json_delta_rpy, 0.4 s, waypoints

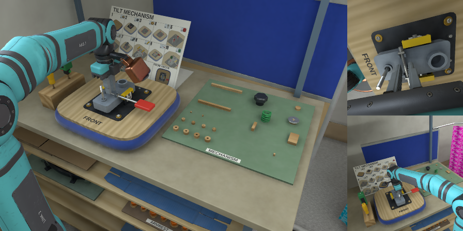R 542 -227 125, 0 0 -100, 72 -70 0, 15. Base. Camera -415 -235 739, 76 -18 -63, -25 -97 -1

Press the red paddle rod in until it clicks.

{"arm": {"position": {"x": -0.5, "y": 0.1, "z": -10.9}}, "base": {"forward": 0.1, "left": 0.0, "turn_left": 0.0}}
